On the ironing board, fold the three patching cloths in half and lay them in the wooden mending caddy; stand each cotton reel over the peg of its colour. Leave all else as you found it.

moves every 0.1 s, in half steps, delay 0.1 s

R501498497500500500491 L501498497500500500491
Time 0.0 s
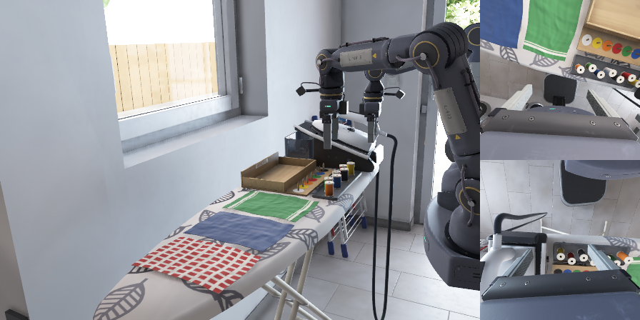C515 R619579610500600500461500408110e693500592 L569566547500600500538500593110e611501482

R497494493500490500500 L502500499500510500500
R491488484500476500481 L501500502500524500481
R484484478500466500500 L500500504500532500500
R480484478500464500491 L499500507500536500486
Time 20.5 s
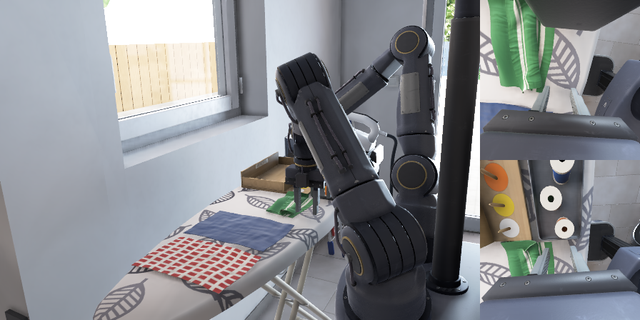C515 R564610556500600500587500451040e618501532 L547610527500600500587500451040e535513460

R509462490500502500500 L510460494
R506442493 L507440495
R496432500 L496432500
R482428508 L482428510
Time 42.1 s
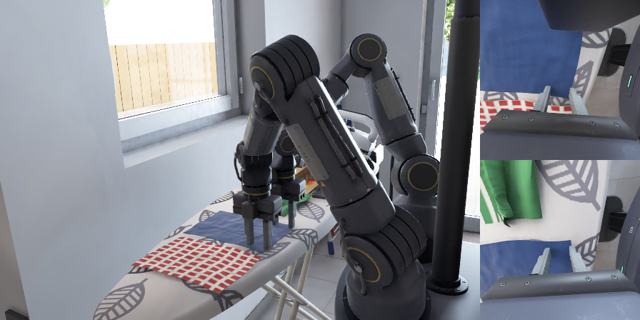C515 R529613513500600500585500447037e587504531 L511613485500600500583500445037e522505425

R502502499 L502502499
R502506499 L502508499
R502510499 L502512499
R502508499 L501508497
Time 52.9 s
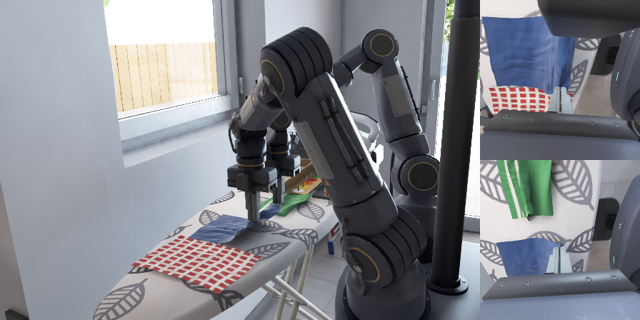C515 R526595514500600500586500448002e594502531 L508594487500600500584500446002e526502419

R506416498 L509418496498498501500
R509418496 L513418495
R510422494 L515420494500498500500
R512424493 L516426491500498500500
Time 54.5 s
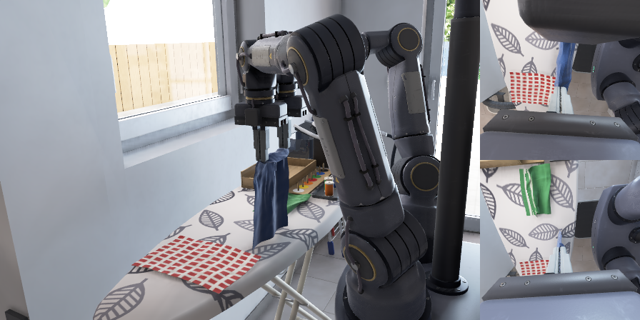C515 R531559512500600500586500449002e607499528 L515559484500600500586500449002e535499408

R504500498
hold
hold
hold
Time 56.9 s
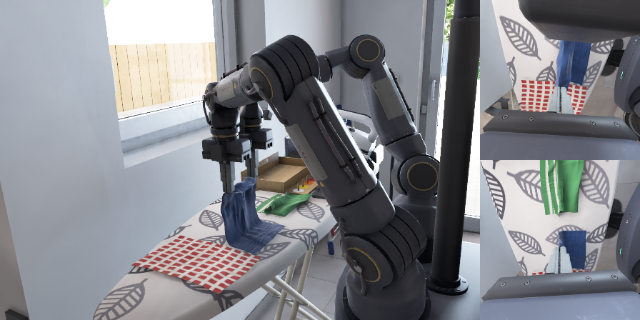C515 R509582525500600500586500449002e586505532 L493582497500600500586500450002e522505425

R465540521 L463540520
R470532517 L470532517
R479524513 L479524511
R487516510 L486516508
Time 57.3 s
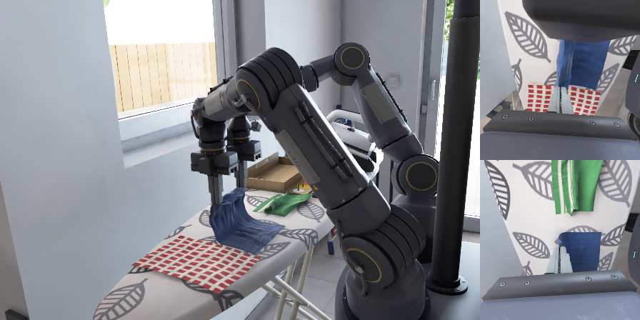C515 R502590529500600500586500449002e578509534 L485590501500600500586500450002e517510432

R493508505 L493508503
L500502500
hold
hold
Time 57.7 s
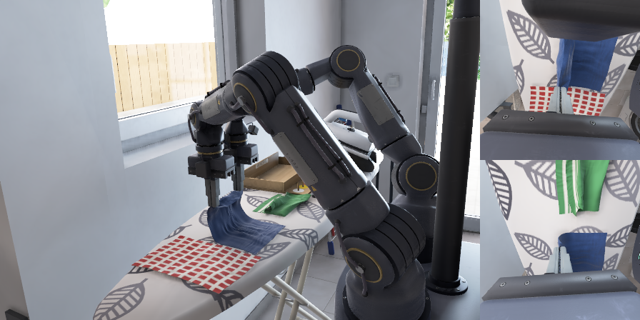C515 R500592530500600500586500449002e576511534 L484592502500600500586500450002e515511433

R502498499
hold
hold
R502496499
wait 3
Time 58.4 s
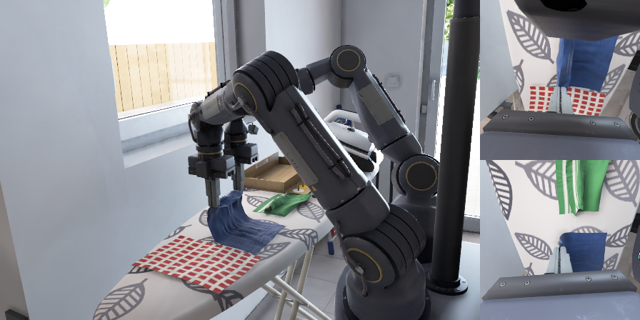C515 R500592530500600500586500449002e576511534 L484592502500600500586500450002e515511433

R508502494 L507498495500502500500
R516504487 L513500490
R529506477 L527504482
R538508471 L537510474
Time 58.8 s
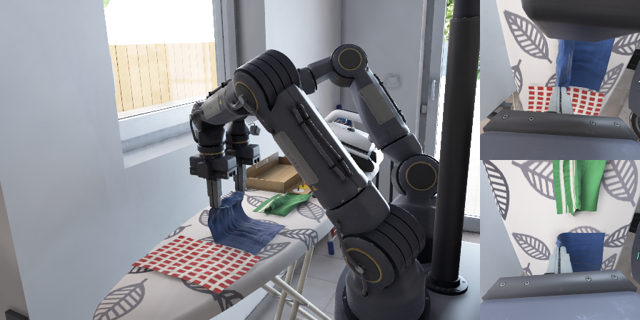C515 R502592528500600500586500449002e577510534 L485592501500600500586500449002e516510432

R545516468 L545516468
R546526465499500498500 L546524465
R547534463 L545532464
R547540463 L545540464
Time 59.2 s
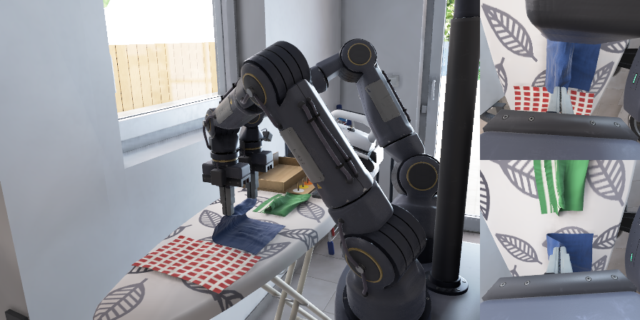C515 R511597522500600500586500449002e582507533 L494596495500600500586500449002e519507427

R544544466 L542544465
R541546468 L539546469
R534544473 L532544473
R528542479 L527542478
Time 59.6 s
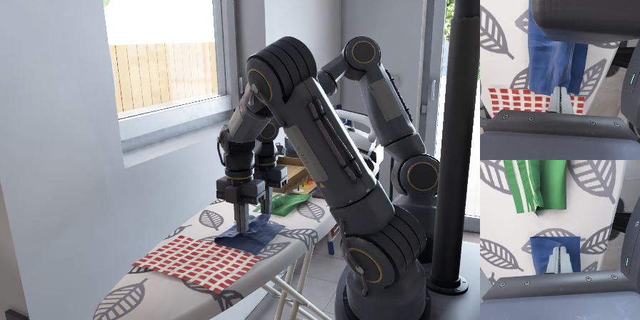C515 R519606515500600500586500449002e584506532 L502605488500600500586500449002e521506424

R521538487 L522538484
R514534492 L516534491
R507520495 L509522496
R504512498500500500510 L502508499500500500511
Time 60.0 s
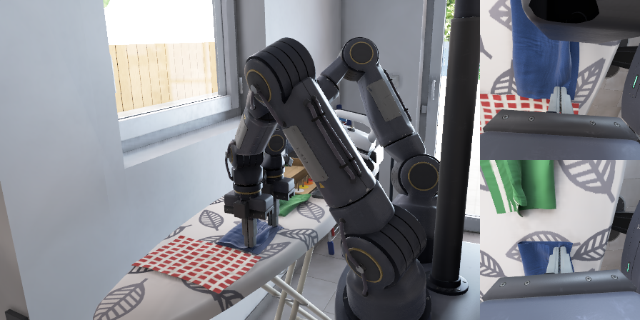C515 R523613513500600500586500449002e582506531 L506613485500600500586500449002e520506425

hold
hold
hold
hold
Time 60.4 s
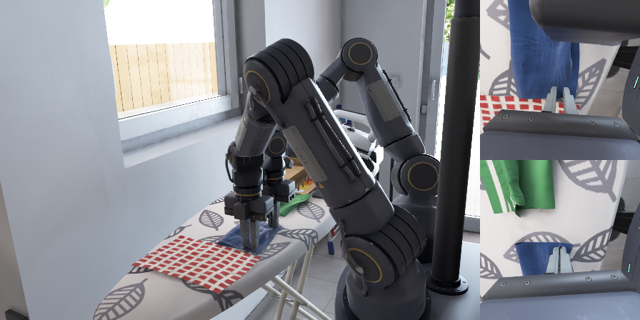C515 R523614513500600500586500449005e582507531 L506614485500600500586500449013e520506426

hold
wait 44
R502500499500500500505 L502498499500500500505
R504500498 L504498498
R506500498500500500510 L505500496500500500510
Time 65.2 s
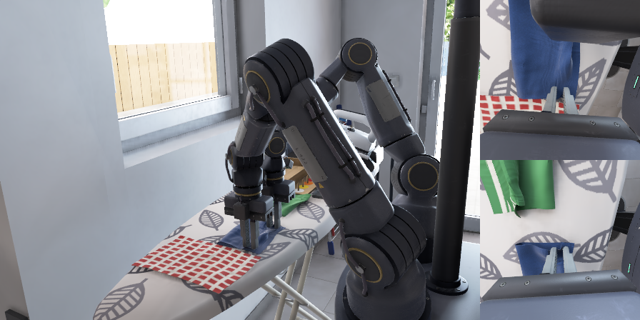C515 R523614513500600500586500449013e581507531 L506613485500600500586500449013e520506426

R507500495 L507500495
R508500494500500500505 L508498494500500500505
R508500494 L509498496
R509498496500500500505 L507500497500500500505
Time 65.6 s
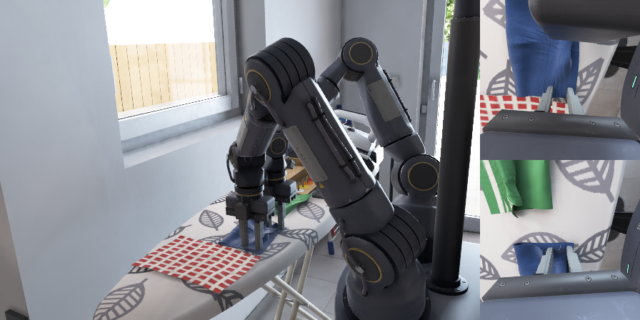C515 R524614512500600500586500449026e582507531 L507613485500600500586500449028e520506425

R507498497 L507500497
R507500495501500502505 L507498495500500500505
R507500495 L507498495
R507498495500500500505 L507500495500500500505
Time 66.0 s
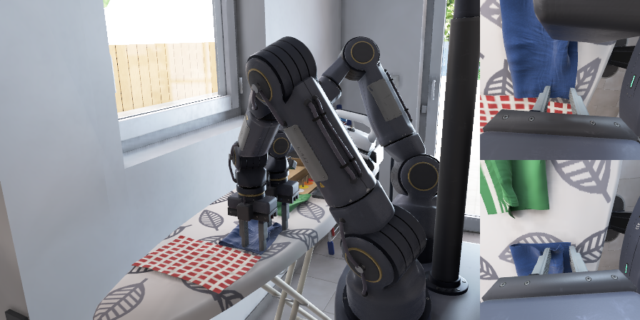C515 R525614511500600500586500449036e583506531 L508613484500600500586500449037e521506425

R507498497 L507500497
L507500497
R506500498 L507498497
R505500496
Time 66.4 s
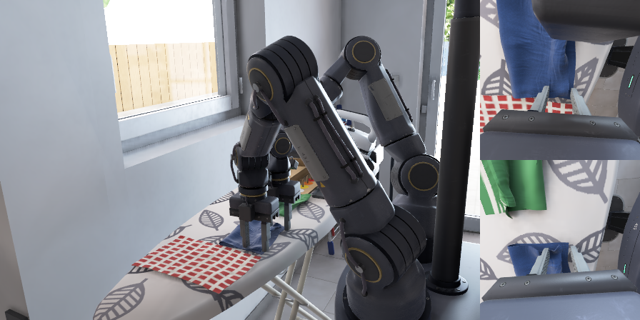C515 R526614511500600500586500449041e583506531 L509614483500600500586500449042e521505424

hold
hold
R502498499 L502500499
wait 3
R498472494 L500470494
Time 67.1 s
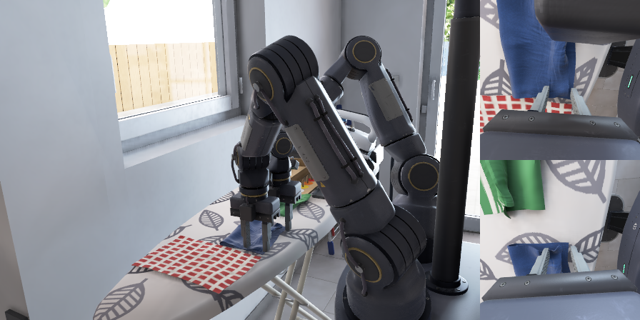C515 R526614511500600500586500449041e584506531 L509614483500600500586500449042e522505424

R495444487 L495442487501500502497
R487424473 L486424471501500502497
R476426458500500500497 L474426454
R462434440 L460434436
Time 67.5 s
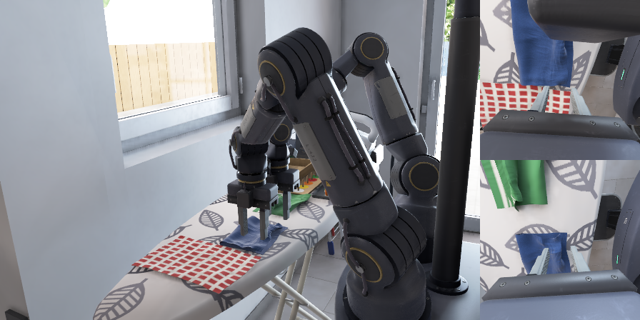C515 R524603507500600500586500449041e587504529 L507602480500600500586500449042e525503417

R453448429 L454448426
R450458423 L452460421
R453470424 L452470422500500500500
R456478432 L457478429
